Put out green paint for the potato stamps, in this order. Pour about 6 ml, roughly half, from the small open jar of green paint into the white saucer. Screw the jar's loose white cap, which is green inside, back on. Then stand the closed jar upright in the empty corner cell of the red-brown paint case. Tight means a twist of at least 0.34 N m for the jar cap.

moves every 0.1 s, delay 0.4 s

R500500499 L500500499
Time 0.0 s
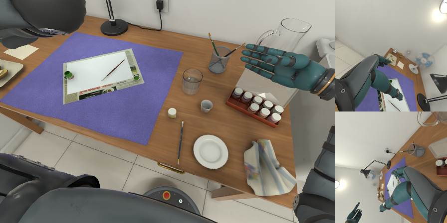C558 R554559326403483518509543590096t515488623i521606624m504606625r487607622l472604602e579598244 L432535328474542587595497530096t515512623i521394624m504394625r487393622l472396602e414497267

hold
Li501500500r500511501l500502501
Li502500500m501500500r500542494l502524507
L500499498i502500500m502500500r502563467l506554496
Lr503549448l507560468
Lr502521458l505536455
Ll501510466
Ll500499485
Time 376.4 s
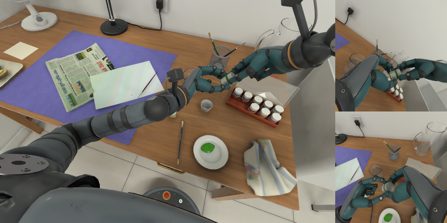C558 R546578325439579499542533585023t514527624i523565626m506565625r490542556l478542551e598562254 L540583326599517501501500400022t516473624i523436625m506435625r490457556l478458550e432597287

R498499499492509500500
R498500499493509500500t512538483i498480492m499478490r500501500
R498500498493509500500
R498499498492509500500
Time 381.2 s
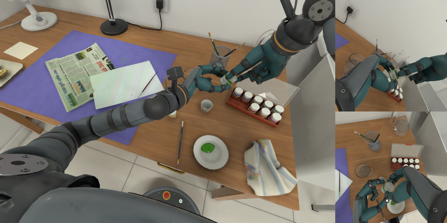C558 R546578326440580499571554546025t515526625i524566626m506565626r490543556l478542551e592554264 L540583326599516500500499400032t515476624i524430625m506430625r490460566l479461560e431596287

Lt501487497i499504498m500504498r500500497l501500498
Lt501479495i499507498m500506497l501500497
Li499508498m500508497r500500497
Lt501481495i499510498m499509497r500500497l501500497
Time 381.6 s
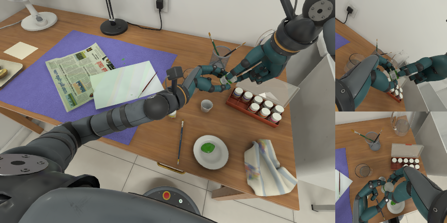C558 R546578326440580499571554546025t515526625i524566626m506565626r490543556l478542551e592554264 L540583326599516500500499400027t515476624i524435626m506434626r490460566l479461560e431596287

Lr500500497
Li498510497r500500497l500500498
Lr500500497l500500498
hold
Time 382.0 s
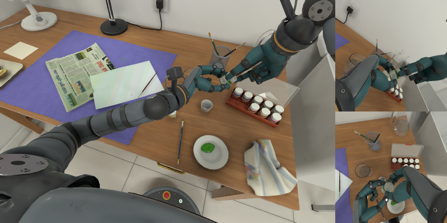C558 R546578326440580499571554546025t515526625i524566626m506565626r490543556l478542551e592554264 L540583326599516500500499400024t515473624i524434625m507434625r490460563l479461557e431596287

Lr500499498l500499498
hold
hold
Rt500506499i499496499m500497499 Lr499499499l500499499
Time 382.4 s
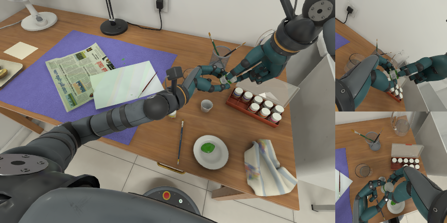C558 R546578326440580499571554546025t515526625i524566626m506565626r490543556l478542551e592554264 L540583326599516500500499400023t515473624i524435625m505435625r490460559l479461554e431596287

Rt499500500i500499500m500499500
Rt500499500i500501500m500501500
Rt500499500i500502500m500502500 Lr500499499l500499499
Rt501498500i500503500m500503500
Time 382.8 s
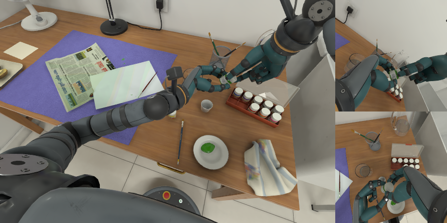C558 R546578326440580499571554546025t515526625i524566626m506565626r490543556l478542551e592554264 L540583326599516500500499400023t515473624i524435625m505435625r490459558l479460552e431596287

Rt500498500i500503500m500503500
Rt500493500i500508500m500508500r500498503l500499503
Rt500495499m500508499r500497504
Rm500505499r500498506l501498506
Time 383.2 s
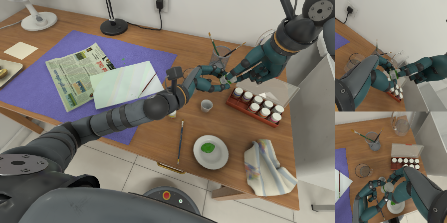C558 R546578326440580499571554546028t514523625i524567626m506567626r490543556l478542551e592554264 L540583326599516500500499400023t515473624i524435625m505435625r490459557l478459552e431596287

hold
Rl500500503
Rr500500502l500500502
R500500499501498500500r500500502
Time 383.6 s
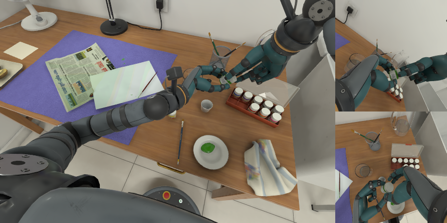C558 R546578326440580499571554546041t515518625i524575626m506574626r490541559l478541553e592553264 L540583326599516500500499400023t514473624i524435625m505435625r490458556l478458551e431596287

R500500499503496500500r500500502
R500499499506493501500r500500502l500500501
R499499499509488502500
R499500499511486502500
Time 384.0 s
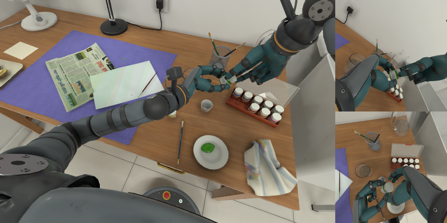C558 R546578326440580499571554546043t515518624i524576626m506576625r490540563l479540558e592553264 L540583326599516500500499400023t514473624i524435625m505435625r490458556l478458551e431596287

R500501499511486502500
R500500500511485501500
R499500500511485501500
R499500499511486502500
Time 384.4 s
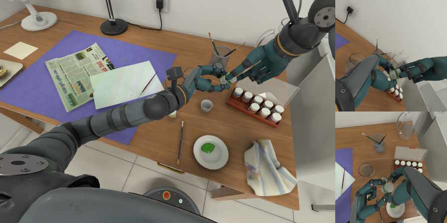C558 R546578326439579499564550559043t515518624i524576626m506576625r490540566l478539559e594555261 L540583326599516500500499400023t514473624i524435625m505435625r490458556l478458551e431596287

R500500499511487502500
R500499499509489502500
R500499499506492501500
R499500499501498500500
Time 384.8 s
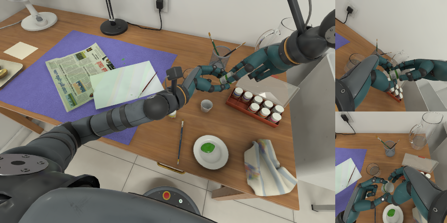C558 R546578326438578498547539579043t515518624i524576626m506576625r490540566l478540559e598559256 L540583326599516500500499400023t514473624i524435625m505435625r490458556l478458551e431596287

R498500499496505500500
R498500499495506500500
hold
hold
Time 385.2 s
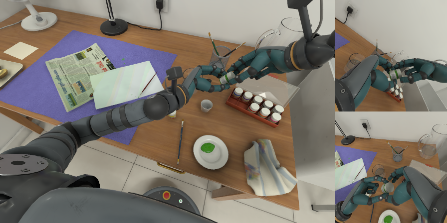C558 R546578326436577498532529590043t515518624i524576626m506576625r490540566l478540559e599562251 L540583326599516500500499400023t514473624i524435625m505435625r490458556l478458551e431596287

R500500499t500502500i499496499m500497500
R501499499t500505500i499494499m500495500
Rm500495500
Ri500496500m500495500
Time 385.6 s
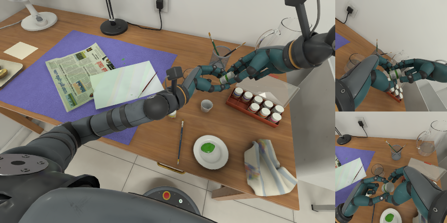C558 R545578326436577498537533587043t515518624i524576626m506576625r490540566l478540559e599562253 L540583326599516500500499400023t514473624i524435625m505435625r490458556l478458551e431596287

R499500499t500503500i500497500m500495500
Rt500503500i500497500m500495500
Rt500503500i500496500m500495500
Rt500498500m500495500
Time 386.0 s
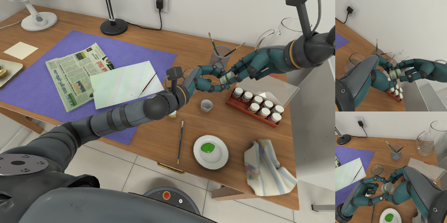C558 R546578326436577497537533587035t515521624i523571625m506571625r490540566l478540559e599562252 L540583326599516500500499400023t514473624i524435625m505435625r490458556l478458551e431596287

Ri500496500m500501500
Rt500499500i500495500m500501499 Lt503481494r500499499
Ri500495500 Lt504477493i498512497m500511496r500499500
Ri500494500 Lt506465486i497518494m500516493
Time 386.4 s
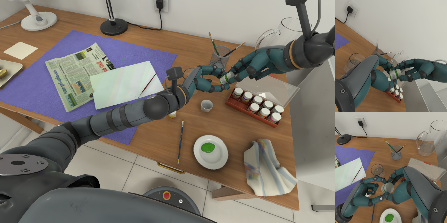C558 R546578326436577498537533587029t515523624i523568625m506566625r490540566l478540559e599562252 L540583326599516500500499400023t514473624i524435625m505435625r490458556l478458551e431596287

Ri500493499 Lt506463484i497518493m500517492
Ri500492499 Lt506461483i498520493m500518492
Rt501506499i499494498m500499500
Rt502520495i498489496m500493497r500500498l501500498 Lt505461483m499519492
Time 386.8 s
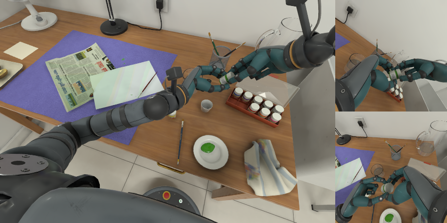C558 R546578326436577498537533587030t515521624i524566626m506566625r490540566l478540559e599562252 L540583326599516500500499400023t514473624i524436625m505435625r490457556l478458551e431596287

Rt504534489i497483493m499486494r500500497 Lt505460482i496520493
Rt505538485i496478491m499484493r500500497l501500497
Ri496477491r500500497
Rt505536485i496476490m500484493r500500497l500500498
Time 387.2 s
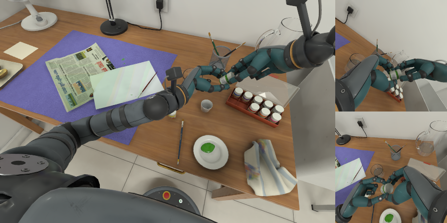C558 R546578326436577498537533587028t515521624i525563626m506566625r490540566l478540559e599562252 L540583326599516500501499400022t515473624i525437625m507436625r490457556l478458551e431596287

Rr500500497l500500498
Rr500500497l500500498
Rm499483492r500501497l500501498
Rl500501498
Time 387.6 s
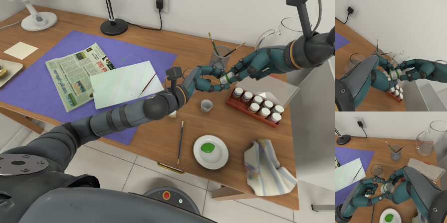C558 R546578326436577498537533587023t514525624i524564626m505564624r490540562l479540556e599562252 L540583326599517501501499400021t515474624i524437625m506438625r490457556l478458551e431596287

Rr500501498l500501498
Rl500501498
Rr499501499
Rr499501499
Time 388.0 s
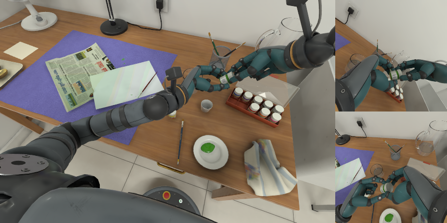C558 R546578326436577498537533586023t515526624i527563626m506564624r490540559l479540554e599562252 L540583326599516501501499400021t515474624i524438625m506438625r490457556l478458551e431596287

hold
Rr500502499
Rt505536485i493476490
hold
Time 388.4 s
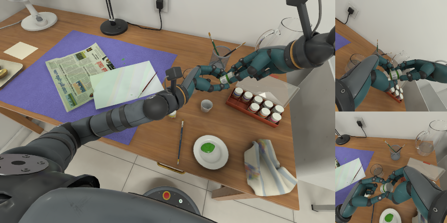C558 R546578326436577498538533586023t515526624i527563626m506564624r490541557l478541551e599562252 L540583326599516501501499400021t515474624i524438625m506438625r490457556l478458551e431596287

Lt505458482i496521492m499519492
hold
hold
hold
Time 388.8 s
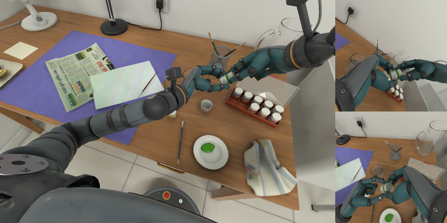C558 R546578326436577498537533587023t515525624i524564626m506564624r490543556l478542551e599562252 L540583326599516501501499400021t515474624i524437626m506438625r490457556l478458551e431596287

hold
hold
hold
Rt503536485
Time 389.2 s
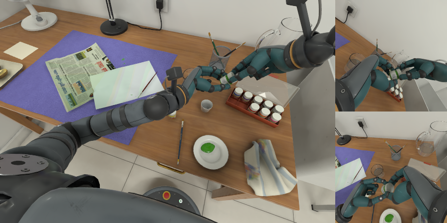C558 R546578326436577498537533587024t515525624i518564626m505563624r490543556l478542551e599562252 L540583326599516500500499400021t516473625i522436626m503439625r490457556l478458551e431596287

hold
Lt504458481i498523491m502519490
hold
hold
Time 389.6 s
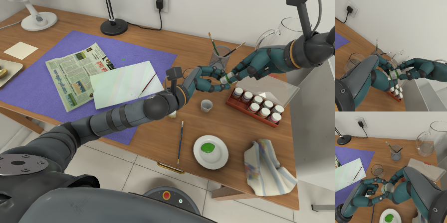C558 R546578326436577498537533587024t515525624i518564626m505563624r490543556l478542551e599562252 L540583326599516500500499400021t516473625i522436626m503439625r490457556l478458551e431596287

hold
hold
hold
Rt503537485
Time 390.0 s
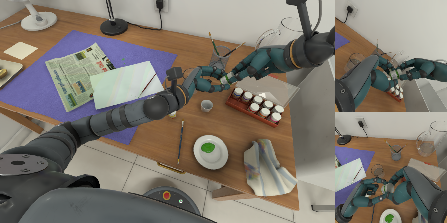C558 R546578326436577498537533587024t514525624i518564626m505563624r490543556l478542551e599562252 L540583326599517500500499400021t516473625i524437626m504438625r490457556l478458551e431596287

hold
hold
hold
hold
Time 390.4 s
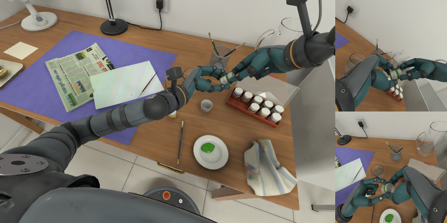C558 R546578326436577498537533587024t513525624i518564626m505563624r490543556l478542551e599562252 L540583326599517500500498400021t516473625i525437626m504439625r490457556l478458551e431596287

hold
hold
hold
hold
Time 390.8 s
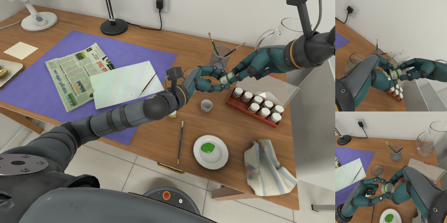C558 R546578326436577498537533587024t512525624i518564626m505564624r490543556l478542551e599562252 L540583326599517500500499400021t516474625i525437626m504439625r490457556l478458551e431596287

hold
hold
hold
hold
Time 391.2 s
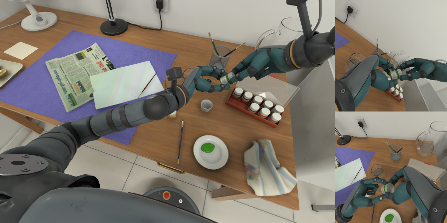C558 R546578326436577498537533587024t512525624i518564626m505564624r490543556l478542551e599562252 L540583326599517500500499400021t516474625i525437626m504439625r490457556l478458551e431596287

Rt502531489i503479493m500486494 Lt504461484i496520492m501517491
Rt501526492i504482494m500489495 Lt501477493i498509497m501507496r500502502l501501503
Rt500522493i502485495m500490496 Lt500498498i500494499m501493499r500502507l501503505
Rt500518495i499490497m500492497l500501499 Lt500507500i499488500m501487501r500502508l501502507
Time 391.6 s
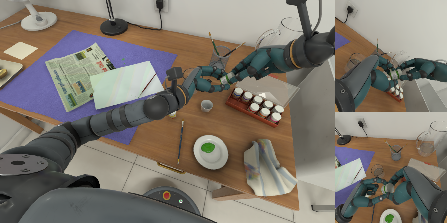C558 R546578326436577498537533587024t512525624i518564626m505564624r490543556l478542551e599562252 L540583326599517500500499400021t516474625i525437626m504439625r490457556l478458551e431596287

Rt500513497i498492498m500494498r500500499 Lt500508500i499487500m501487501
Rt502511498 Lt500508500i499486501r500500504l500500503
Ri498490497m500492497 Lt500503500i500486501m500498500
Lt500499500i501486502l500500501
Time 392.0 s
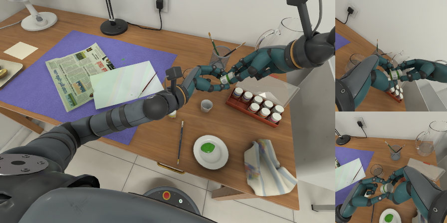C558 R546578326436577498537533587023t512525624i525563626m505564624r490543556l478542551e599562252 L540583326599516501501499400023t515474625i525437625m506436624r490459559l479460554e431596287

Rt502513498i498487497m500491497r500500501l500499501 Lt500499500i501486502m500501500
Lt500499500i501485502
Li501485501
Li502485501
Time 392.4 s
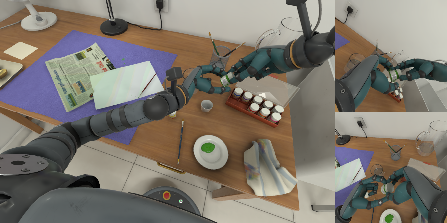C558 R546578326436577498537533587025t512525624i525565627m506565625r490543555l478543550e599562252 L540583326599516500500499400040t515483624i523431624m507424625r490460566l479461559e431596287

Rt502511497i498491497m500492497 Li501498500
Rt503510498i498493498m500494498 Li500508500
Rt503511498i498494498m500495498 Li500509500
Rt503512497 Li500506500
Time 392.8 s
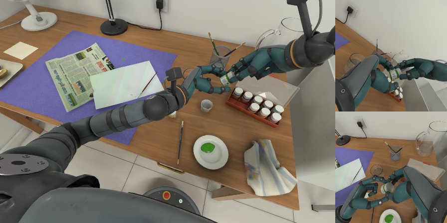C558 R546578326436577498537533587024t512525624i525563627m506565625r490543556l478542551e599562252 L540583326599516500501499400044t515481624i523421626m507425625r490460566l479461560e431596287

hold
L499500499
hold
hold
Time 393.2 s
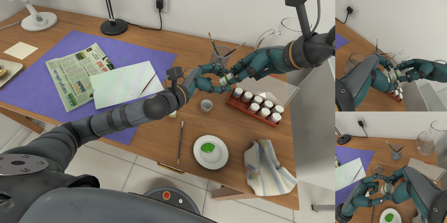C558 R546578326436577497537533587025t513523625i525562626m506563625r490543556l478542551e599562252 L540583326599516500500499400043t515481624i524423626m507425625r490460566l479461560e431596287

hold
hold
hold
hold
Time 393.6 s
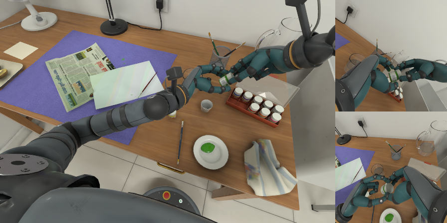C558 R546578326436577497537533587025t513523624i525562626m506563625r490543556l478542551e599562252 L540583326599516500500499400042t515481624i524425626m507425625r490460566l479461560e431596287

hold
hold
hold
Rt503512498i498492497 L499499498501499501500t500499500i500501500m500501500
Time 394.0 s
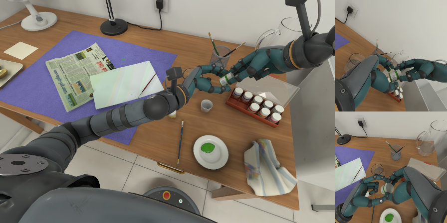C558 R546578326436577497537533587025t513523624i525562626m506563625r490543556l478542551e599562252 L540583326599516500500499400042t515481624i524425626m507425625r490460566l479461560e431596287

L499499498501497501500
L498499497502495502500
L498499496503494504500
L499498496503494504500
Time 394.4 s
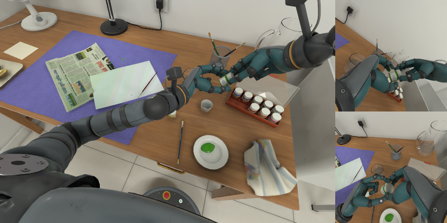C558 R546578326436577497537533587025t513523624i525562626m506563625r490543556l478542551e599562252 L540583326599516500500499400042t515481624i524425626m507425625r490460566l479461560e431596287

L499498496503494503500
Rt502514497i499492498 L499499497502496502500
L499500498501498501500
L499500499501499501500
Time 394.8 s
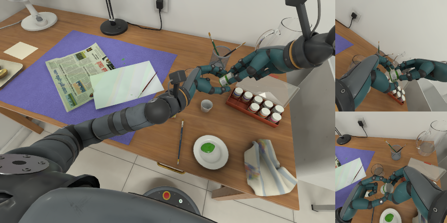C558 R546578326436577497537533587025t515523624i524562626m506563624r490543556l478542551e599562252 L540583325598520507507502400040t515481624i524426626m507426625r490460566l479461560e433598286

Rt502514497m500495498
Ri498491497
hold
Rt502515497 Lt500497500i500504500m500503500
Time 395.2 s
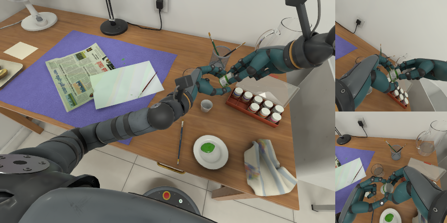C558 R546578326436577497537533587024t515523624i525562626m506563624r490543556l478542551e599562253 L539583325596523514513505401040t515481624i524426626m507426625r490460566l479461560e436600285

Lt500495500i500506500m500505500
L500499500t500495500i500506500m500505500
Lt500495500i500507500m500505500
Rt502516497m500494498 Lt500496500i500507500m500505500
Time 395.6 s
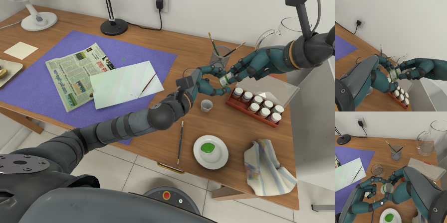C558 R546578326436577497537533587024t515523624i525562626m506563624r490543556l478542551e599562253 L539583325596524515513506401040t515481624i524426626m507426625r490460566l479461560e436600285

Lt500501500i500501499m500505500
Lt500501500m500503500
Rt503517496 Lt500491498i499507498m500503499r500500499l500500499
Lt501482496i499511498m499505497r500500497l500500497
